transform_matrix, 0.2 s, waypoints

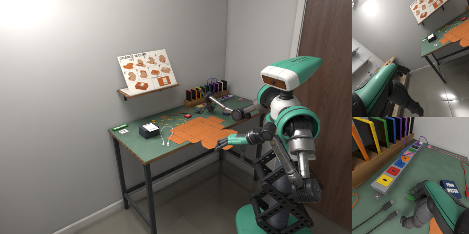R 434 -729 876, 38 -19 -91, -70 -70 -15, 47, tips 15 5 123, 15 90 124, 6 43 74, -10 40 66, -21 39 59. L 370 341 1129, 24 -13 -96, -84 46 -27, 96, tips 15 12 123, 21 -106 124, 4 -106 125, -13 -107 122, -28 -104 102. Base. Camera 528 1316 1763, 8 -91 -42, -100 -7 -4
right matrix: 0.606 -0.701 0.376 0.434 -0.691 -0.698 -0.187 -0.729 0.394 -0.147 -0.907 0.876; gripper: 0.047; thumb: 0.015 0.005 0.123; index: 0.015 0.090 0.124; middle: 0.006 0.043 0.074; ring: -0.010 0.040 0.066; little: -0.021 0.039 0.059
left matrix: -0.480 -0.845 0.236 0.370 -0.877 0.462 -0.133 0.341 0.003 -0.271 -0.963 1.129; gripper: 0.096; thumb: 0.015 0.012 0.123; index: 0.021 -0.106 0.124; middle: 0.004 -0.106 0.125; ring: -0.013 -0.107 0.122; little: -0.028 -0.104 0.102
base: 0.000 0.000 0.000

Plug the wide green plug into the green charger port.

right matrix: 0.607 -0.698 0.380 0.427 -0.690 -0.700 -0.185 -0.735 0.395 -0.150 -0.906 0.871; thumb: 0.015 0.004 0.123; index: 0.015 0.089 0.124; middle: 0.006 0.044 0.074; little: -0.022 0.039 0.060
left matrix: -0.480 -0.845 0.237 0.370 -0.877 0.462 -0.133 0.341 0.003 -0.271 -0.963 1.129
